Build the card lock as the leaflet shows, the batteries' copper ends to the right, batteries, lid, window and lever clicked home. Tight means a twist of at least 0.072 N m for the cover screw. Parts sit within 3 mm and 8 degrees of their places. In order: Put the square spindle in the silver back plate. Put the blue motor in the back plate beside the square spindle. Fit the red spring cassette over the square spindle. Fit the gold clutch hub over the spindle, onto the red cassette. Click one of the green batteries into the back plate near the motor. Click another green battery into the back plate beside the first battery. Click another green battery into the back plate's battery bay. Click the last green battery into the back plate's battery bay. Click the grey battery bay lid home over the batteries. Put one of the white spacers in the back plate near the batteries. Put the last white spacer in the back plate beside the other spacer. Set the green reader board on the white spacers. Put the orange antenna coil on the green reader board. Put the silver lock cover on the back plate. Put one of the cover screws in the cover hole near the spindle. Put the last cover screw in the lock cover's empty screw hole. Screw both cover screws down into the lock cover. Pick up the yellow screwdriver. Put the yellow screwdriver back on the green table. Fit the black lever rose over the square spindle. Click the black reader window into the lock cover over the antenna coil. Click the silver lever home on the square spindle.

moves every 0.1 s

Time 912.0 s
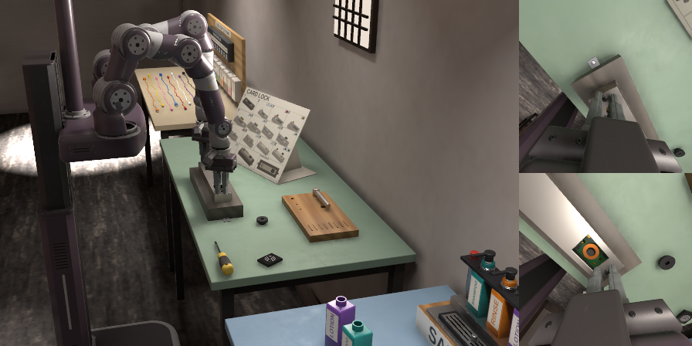C522 R467715737499600503599502486015e444594721 L451715807500600500595500468015e442588804

R500500500500440497500 L500499500500440500500
R499500499500440497500 L499499499501441500500
R499500499500440498500 L499499499501441500500
R500500499500440498500 L500500499500441500500
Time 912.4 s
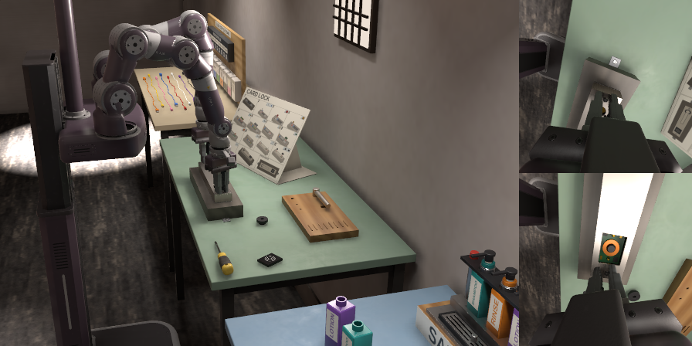C522 R467715738499600503574499567015e442595720 L451715807500600500585500553015e442588804

R500500499500440498500 L500499499500441500500
R500500499500440497500 L499499499501441500500
R500500499501444498500 L499499499501445500500
R500500499501464499500 L499499499500465500500
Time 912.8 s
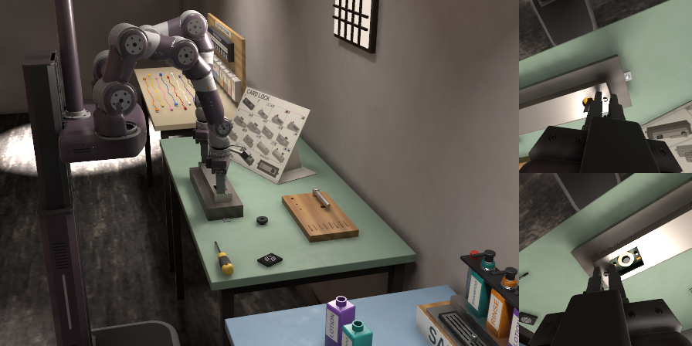C522 R467715738499600503498497600015e441596720 L451715807500600500516500599015e443588804

L499499499500487500500
R500500499500498499500 L499500500
hold
hold
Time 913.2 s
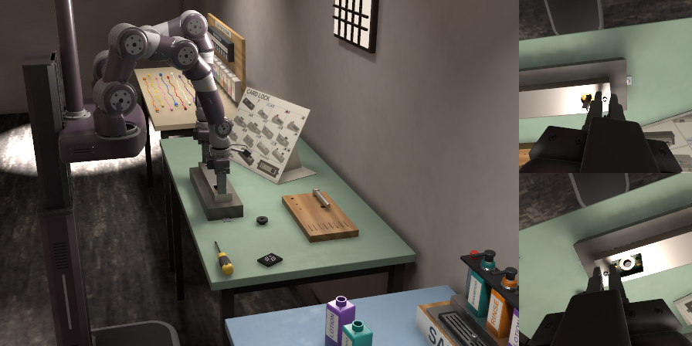C522 R467715738499600503486497599015e441596720 L452715807500600500504500600015e443588804

R500500499500525500492 L499499499500525500492
R500500499500549501500e500501500 L499499499500549500500
R499500500500559502500 L499499500500559500500
R499500499500561502500 L499499500499560500500
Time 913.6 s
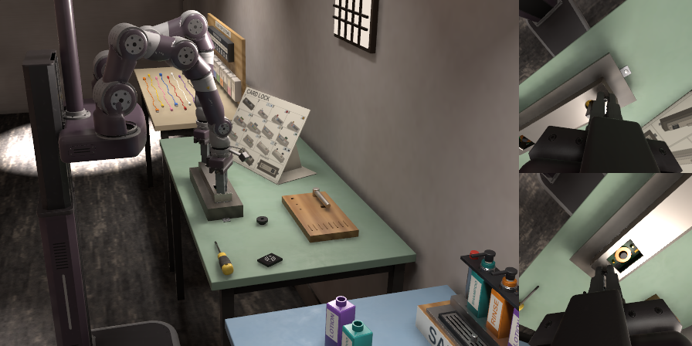C522 R468715738499600503530497595008e441596720 L452715807500600500547500588008e443588804

R499500499500561502500 L499499500499561500500
R499500499500560502500 L499499500500560499500
R499500499500560503500 L499499500500560499500
R498500498500560503500 L499499500500560499500
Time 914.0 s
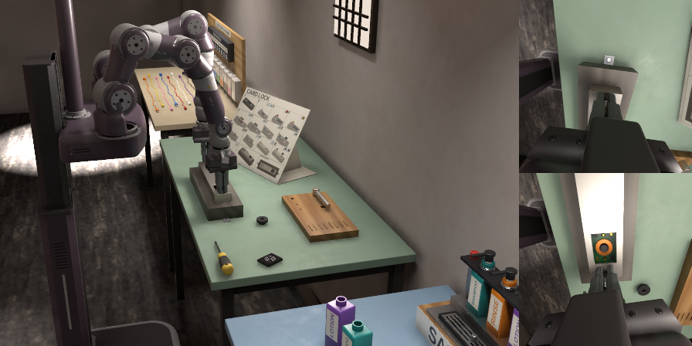C522 R468715738499600503596500527008e443595721 L451715807500600500600500508008e442588804

R498500498500560502500 L499499500500560500500
R498500498500560502500e500500500 L499499500500559500500
R498500498500560503500 L499499500500560499500
R497500498500560503500 L500499500500560499500
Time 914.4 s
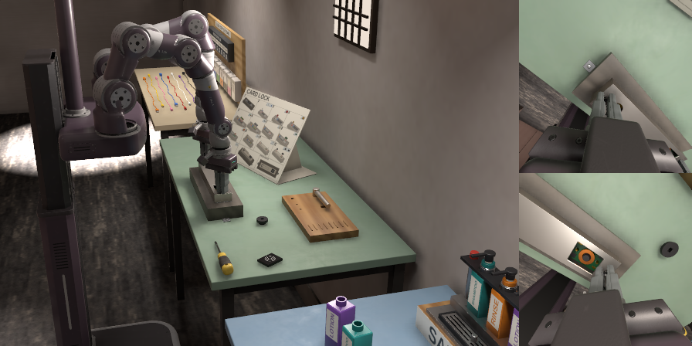C522 R468715738500600504582502443008e444594721 L451715807500600500570500428008e443588805

R497500499500560503500 L500499499500560500500
R497500499500560503500 L499499499500559500500
R497500499500560503500 L500499499500560499500
R497500499500560503500e502501501 L500499499500560499500
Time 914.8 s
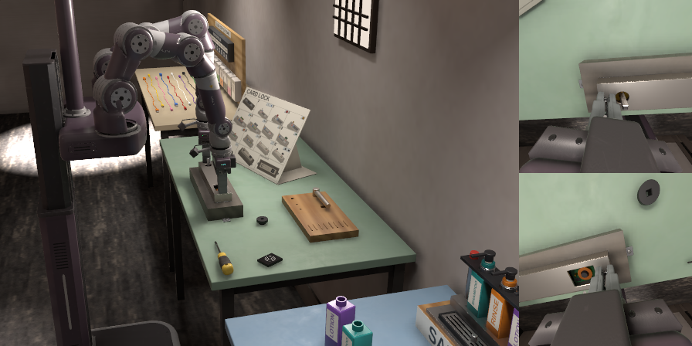C522 R468715738500600503508503400008e445593722 L451715807500600500489500401008e443588805

R497500499500560503500 L500499499500560499500
R497500500501560503500 L500499499500559500500
R497500500501560503500 L499499499500559500500
R497500500500560503500 L499499499499560499500
